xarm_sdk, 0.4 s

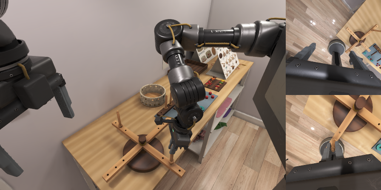R 389 -41 1002, 20 7 -98, 32 -95 -1, 13. L 587 236 1352, 0 0 -100, 0 -100 0, 110. Camera 367 357 1552, 25 -78 -58, -96 -28 -5
right.set_servo_cartesian([388.5, -41.1, 1002.2, -179.7, -12.2, 18.7])
right.set_gripper_position(100)
left.set_servo_cartesian([587.3, 236.0, 1351.8, 180.0, 0.0, 0.0])
left.set_gripper_position(850)

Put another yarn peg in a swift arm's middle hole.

right.set_servo_cartesian([388.7, -41.0, 991.4, -179.7, -12.2, 18.6])
right.set_gripper_position(0)
left.set_servo_cartesian([587.5, 236.0, 1351.6, 180.0, 0.0, 0.0])
